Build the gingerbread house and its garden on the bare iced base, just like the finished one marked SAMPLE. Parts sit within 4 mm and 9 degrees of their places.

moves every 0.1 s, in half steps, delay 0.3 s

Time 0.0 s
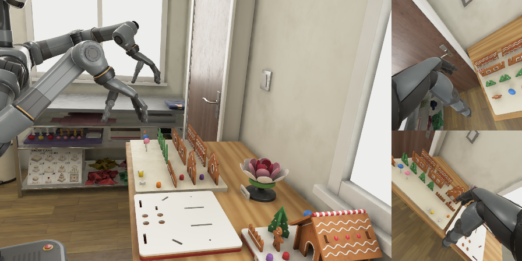C517 R454567487500600500590500544096t517487622i529606624m506607625r482607621e374578442 L450554611500600500410500456096t517513622i529394623m506393625r482393621e356516655

hold
R500496500 L500496500
R500486500e500486500 L500484500e500486500
R500472500e498470500 L500470500e500470500
R498458500e500460500 L498458500e500458500
R498448500e504454501 L498450500e500456500
R500446500e506452499 L500448500e500454500
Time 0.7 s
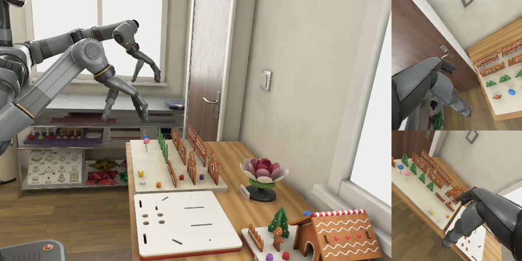C517 R454565487500600500590500544096t517487622i529606624m506607625r482607621e374576442 L450552611500600500410500456096t517513622i529394623m506393625r482393621e356515655

R500456500e502456500 L500456500e500456500
R500458500e500458500 L500458500e500456500
R500458500e500458500 L500458502e500458500
R500460500e498460500 L500460502e500460500
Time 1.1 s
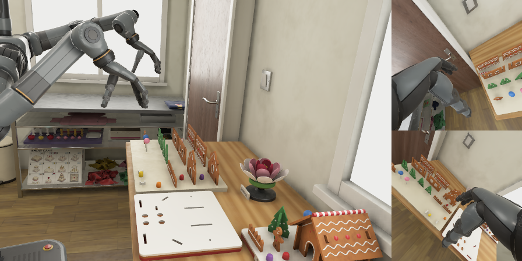C517 R454554487500600500590500544096t517487622i529606624m506607625r482607621e375566442 L450541611500600500410500456096t517513622i529394623m506393625r482393621e356505655

R500460500e498460500 L498460500e500460500
R500458502e500458500 L498458500e500458500
R500458500e500458500 L500458500e500458500
R498462500e498460500 L500462500e500460500
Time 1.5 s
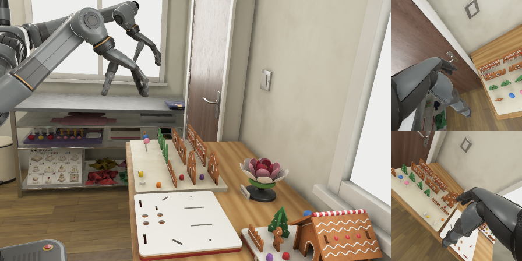C517 R454545487500600500590500544096t517487622i529606624m506607625r482607621e375557442 L450532611500600500410500456096t517513622i529394623m506393625r482393621e356496655

R498472500e494466501 L500472500e500464502
R500484500e494480501 L500484500e500478502
hold
L500500500
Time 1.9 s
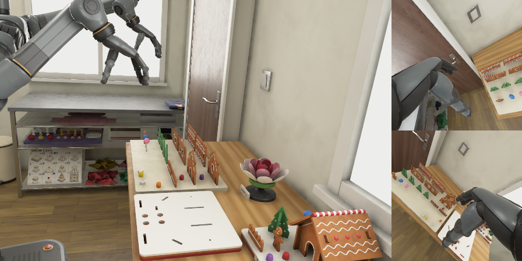C517 R454536487500600500590500544096t517487622i529606624m506607625r482607621e375548442 L450523611500600500410500456096t517513622i529394623m506393625r482393621e356486655

hold
hold
hold
B500500497
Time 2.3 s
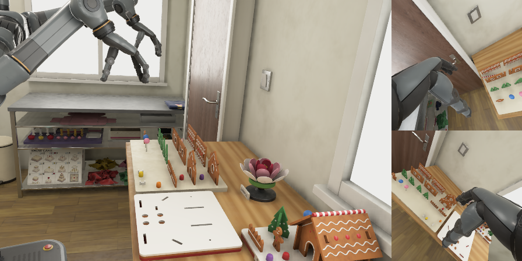C517 R454535487500600500590500544096t517487622i529606623m506607625r482607621e374546442 L450523611500600500410500456096t517513622i529394623m506393625r482393621e356484655

B500500488
B500500475
L501500496 B500500463
R499502494 B500500452
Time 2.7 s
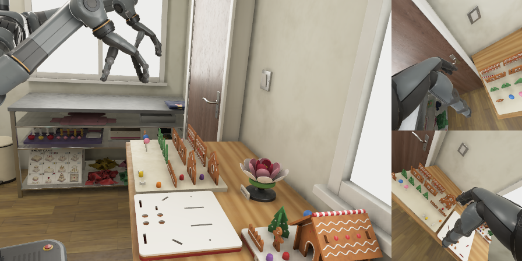C517 R454535486500600500590500544096t517487622i529606623m506607625r482607621e374546442 L450522611500600500410500456096t517513622i529394623m506393625r482393621e357484655

L501498494 B500500444
L501498496 B500500436
R498498500 B500500431
R498498500 B500500426
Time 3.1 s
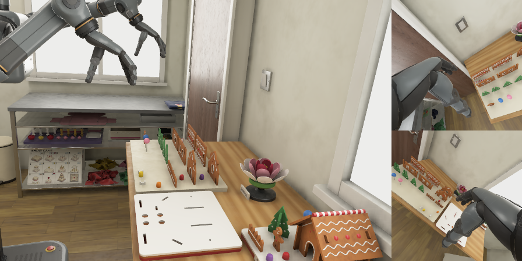C517 R446535470500600500595500533096t517487622i529606623m506607625r482607621e363546436 L457522594500600500405500467096t517513622i529394623m506393625r482393621e367484650

B500500423
B500500422
L498498498 B500500423
B500500426
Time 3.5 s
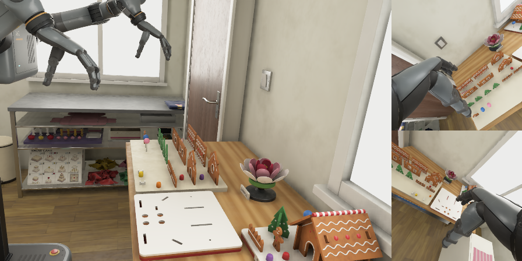C517 R430535447500600500599500515096t517487622i529606623m506607625r482607621e340546428 L464522567500600500401500485096t517513622i529394623m506393625r482393621e388484636

B500500431
B500500438
B500500446
B500500456
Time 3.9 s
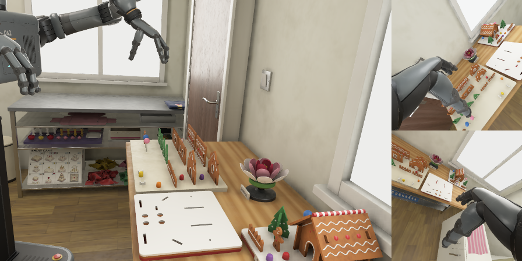C517 R400535420500600500599500489096t517487622i529606623m506607625r482607621e312546426 L464522527500600500401500511096t517513622i529394623m506393625r482393621e407484617

L501500504 B500500466
R502498502 B500500478
R503498504 B500500490
L501500506 B505500498
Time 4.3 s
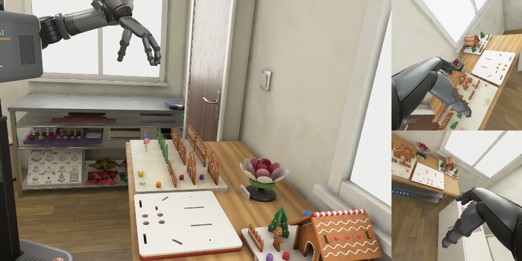C517 R380535408500600500596500474096t517487622i529606623m506607625r482607621e292546428 L459522504500600500404500526096t517513622i529394623m506393625r482393621e417484600

R504500503 B518500501
L506502501 B533500501
B545500501
B552500500
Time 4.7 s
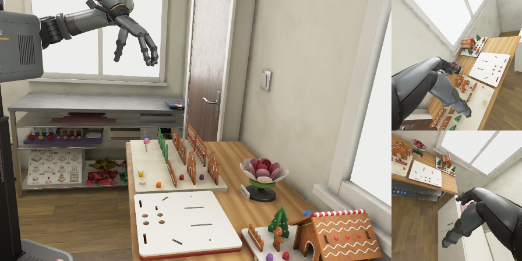C517 R376535406500600500596500471096t517487622i529606623m506607625r482607621e287546428 L458522500500600500404500529096t517513622i529394623m506393625r482393621e420484595

B553500500
B547500500
B536500500
B521500500
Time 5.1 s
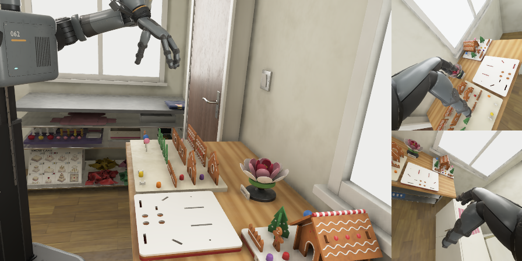C517 R397535400500600500596500471096t517487622i529606623m506607625r482607621e305546423 L479523494500600500404500529096t517513622i529394623m506393625r482393621e437484591

B507500501
B500500508
B499500519
R499498504 B499500533
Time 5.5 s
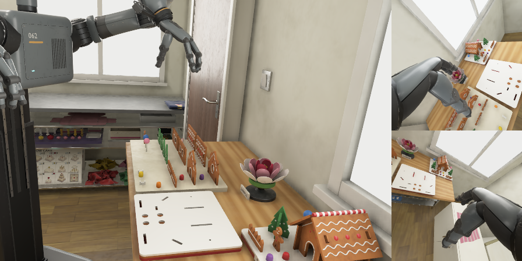C517 R411536396499600500596500471096t517487622i529606623m506607625r482607621e320546418 L493523490499600500404500529096t517513622i529394623m506393625r482393621e453484586

L507504505 B500500544
R510500503 B500500553
B500500560
L497498504 B500500567
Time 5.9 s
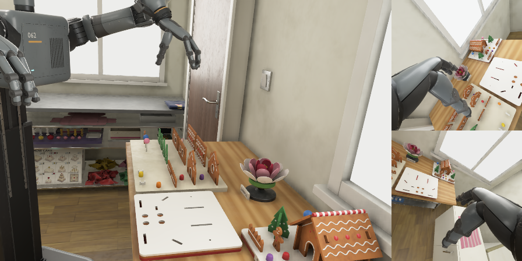C517 R418535401501600500597499477096t517487622i529606623m506607625r482607621e326546417 L493522500500600500403500523096t517513622i529394623m506393625r482393621e450484591

R496498501 B500500572
B500500576
R502500502 L502500502 B500500578
B500500579
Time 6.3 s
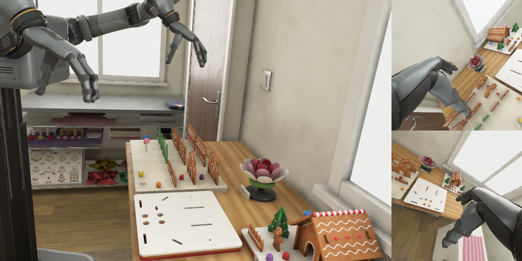C517 R440535414500600500600500493096t517487622i529606623m506607625r482607621e348545415 L498522524500600500400500507096t517513622i529394623m506393625r482393621e439484609

B500500577
B500500574
B500500569
B500500562
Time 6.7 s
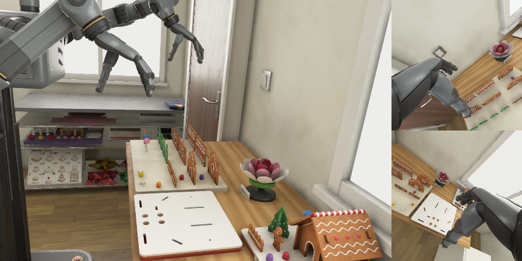C517 R465535440500600500599500517096t517487622i529606623m506607625r482607621e376545419 L497522560500600500401500483096t517513622i529394623m506393625r482393621e419484628

L500500498 B500500554
L501500496 B500500544
R499500496 B500500534
B500500523
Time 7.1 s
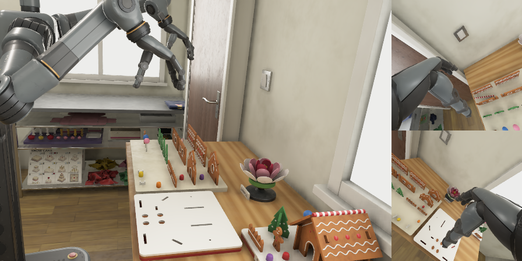C517 R483535467500600500593500537096t517487622i529606623m506607625r482607621e400545427 L488522591500600500407500463096t517513622i529394623m506393625r482393621e398484642

L501498496 B500500513
R499500496
hold
L500500498
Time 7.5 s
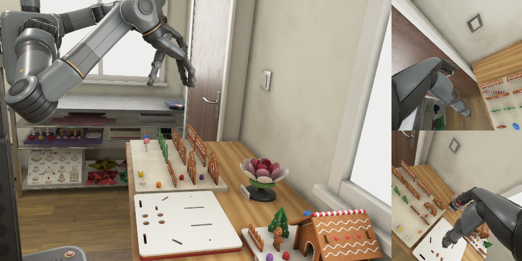C517 R490535483500600500588500548096t517487622i529606623m506607625r482607621e411545434 L480522607500600500412500452096t517513622i529394623m506393625r482393621e386484646

hold
hold
hold
hold
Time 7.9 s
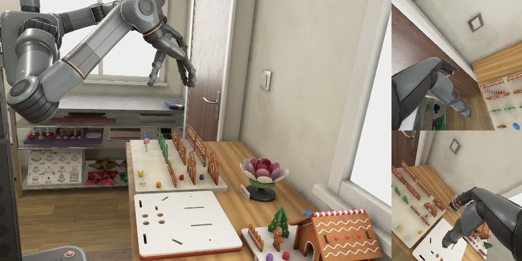C517 R490535483500600500588500548096t517487622i529606623m506607625r482607621e412546434 L480522607500600500412500452096t517513622i529394623m506393625r482393621e385484646

Rr501492501
Rr503463497
Rr505438472
Rr504446451
Rr502472455
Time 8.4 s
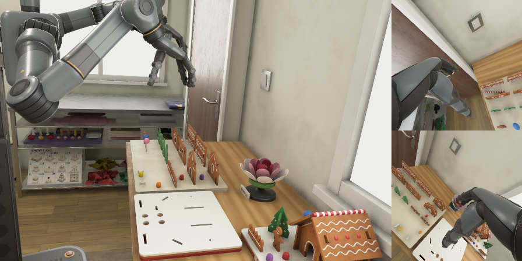C517 R490535483500600500588500548096t517487622i529606623m506607625r482605621e412546434 L480522607500600500412500452096t517513622i529394623m506393625r482393621e385484646

hold
Rr500498492
Rr500500495
R501504504500502500500t500505502i499495501m500494500r500501496 L497500504
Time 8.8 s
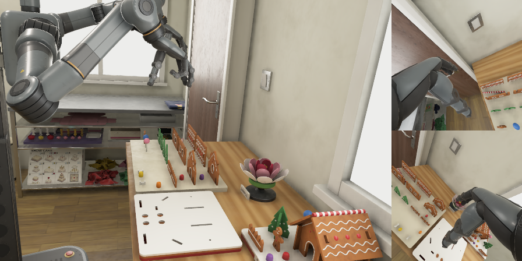C517 R490535483500600500588500548096t517487622i529606623m506607625r487540578e412546434 L480522607500600500412500452096t517513622i529394623m506393625r482393621e385484646

R506510515502506500500t500511502i499489501m500489500 L492500511
R512518528502514498500t500511502i499489501m500488500 L487500522
R519526539504524497500t500510500i499488500m500488500r500500499 L481500536
R520534545506532497500t500510500i499489500m500488500 L479500538
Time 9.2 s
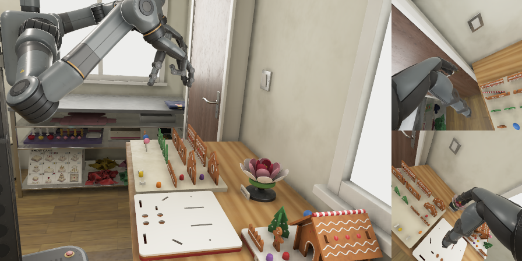C517 R490535483500600500588500547096t517488622i529605624m506606625r487540568e412546434 L480522607500600500412500452096t517513622i529394623m506393625r482393621e385484647

R520536545506534499500t500510500i499489500m500488500 L484500530
R519540539508536499500t500512500i499489500m500488500 L490500515
R518548531508536497500t500511500i499489500m500488500
R513554524508536497500t500509500i499488500m500488500 L500500498
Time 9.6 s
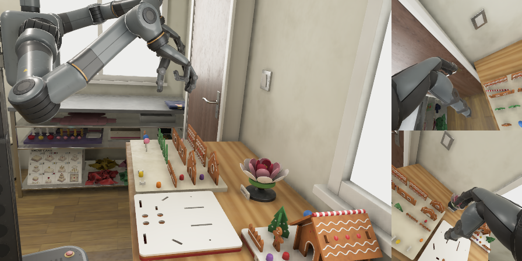C517 R494541491502600503595498532071t517502624i527589625m506590625r487540567e413546435 L477522613501600500412500452096t517513622i529394623m506393625r482393621e380484651

R509556519506536497500t500509500i499495500m500495500
R506558515506536497500t500505500m500498500
R504558513508534497500t500507499i500495499m500495499r500500499
R505560511508534497500t500501500i500497500m500497500r500501500
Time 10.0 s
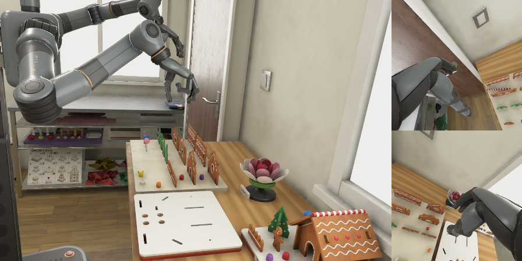C517 R498551498504600508600496504043t517515624i526575625m506575625r487540567e414547436 L476522615500600500412500452096t517513622i529394623m506393625r482393621e378484652

R505560509506536499500t500503499r500500501 L500500500
R503562506506536499500t501515497i499493499m500494498r500500498
R503562506506536499500t500502500i500501500m500501500r500499500e500524518
R503560504506536499500i500502500e500524518
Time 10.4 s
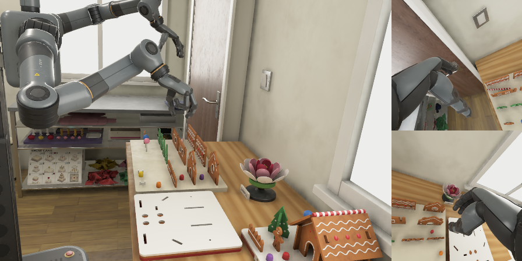C517 R499564501509599512597494478031t517522624i526569624m506569624r487540566e413551438 L475522615500600500412500452096t517513622i529394623m506393625r482393621e378484652

R501560504508536497500r500500501
R501562504508536497500
R501562504506536499500
R500560502506536499500
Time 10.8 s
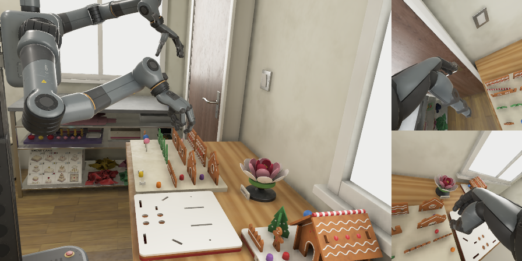C517 R500578502513598513587495451026t517527623i526569625m506569624r487540566e413556443 L476522615500600500412500452096t517513622i529394623m506393625r482393621e378484652

R500560502506536499500e498528532
R500562502506534499500
R502560500506534497500
R500554500504528499500
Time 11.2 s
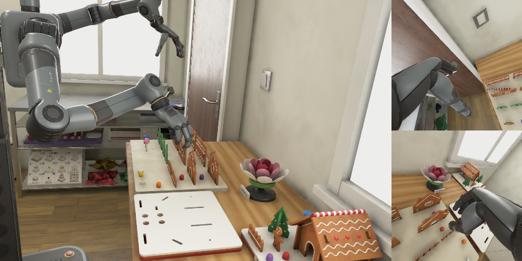C517 R501590503518597514573496432030t517524624i526570625m506570624r487540566e412564450 L475522615500600500412500452096t517513622i529394623m506393625r482393621e378484652

R500542500504518501500
R500524500502508500500
R500510500
hold
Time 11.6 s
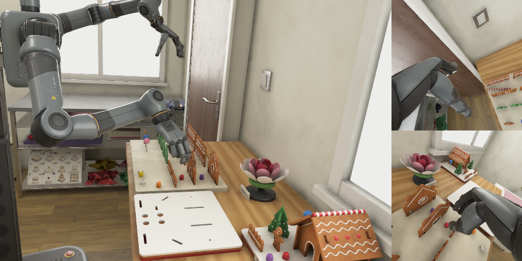C517 R501605503523596513551499414030t517524624i526570625m506570624r487540566e411570457 L476522615500600500412500452096t517513622i529394623m506393625r482393621e378484652

hold
hold
hold
R500508500
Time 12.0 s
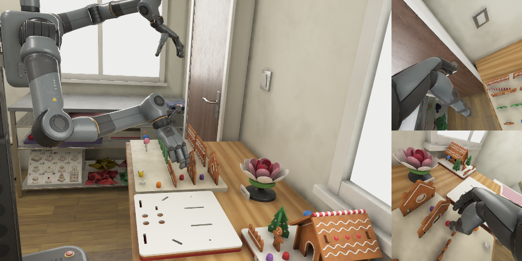C517 R501608503524596513548500412030t517524624i526570625m506570624r487540566e411571459 L476522615500600500412500452096t517513622i529394623m506393625r482393621e378484652

R500518500
R500532502498502502500e502502502
R502542502e505502505
R508542503
R508536503t500503500i500497500m500497500
R506526503t500505500i500495500m500495500
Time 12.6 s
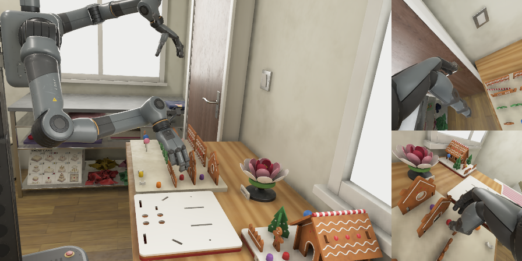C517 R501612503523596512547500412030t517524624i526570625m506570624r487540566e411571459 L475522615500600500412500452096t517513622i529394623m506393625r482393621e378484652

R504516503t500505500m500495500
R500508502t500504500i500495500m500495500
Rt500504500i500495500m500495500
R500500500t500504500i500495500m500495500
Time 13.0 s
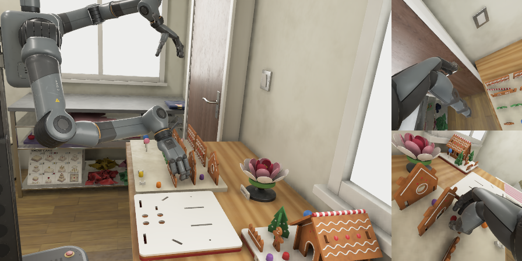C517 R503620504523597512547500412025t517526624i525568625m506568625r487540566e411572461 L476522615500600500412500452096t517513622i529394623m506393625r482393621e378484652

Rt500504500i499495500m500495500
Rt500504500i499495500m500495500
Rt500504500i499494500m500495500
Rt500501500i500499500m500499500
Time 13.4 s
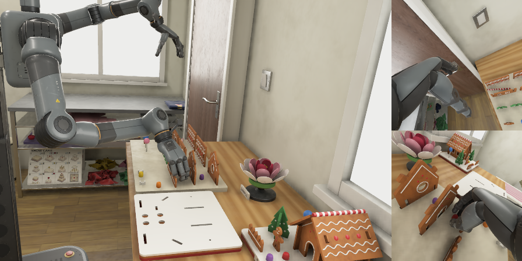C517 R503621504523597512547500412014t517531624i525562625m506562625r487540566e411573461 L476522615500600500412500452096t517513622i529394623m506393625r482393621e378484652

Rt500505499i500498499m500499499r500500499
Rt501509497i500497498m500497498r500500497
hold
R500498500t501509497i500495498m500495498r500500497
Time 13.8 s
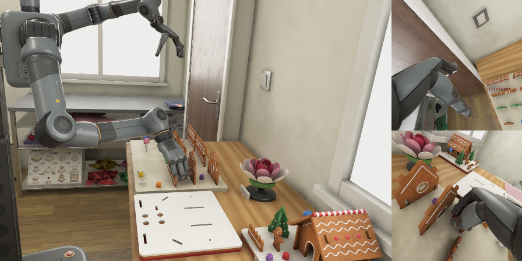C517 R503621504523597512547500412009t517533624i524558625m506558625r487540566e411573461 L475522615500600500412500452096t517513622i529394623m506393625r482393621e378484652

R500490500r500500497
R498478498r500500497
R497460492r500500497
R496446481
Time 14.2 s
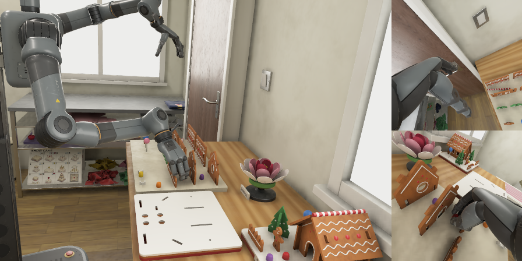C517 R503621504523597512547500412007t517535623i525558625m506558625r487540563e411573461 L476522615500600500412500452096t517513622i529394623m506393625r482393621e378484652

R491444460r500501497e490482466
R486454438e478476451
R483472419
R482490407r500501499
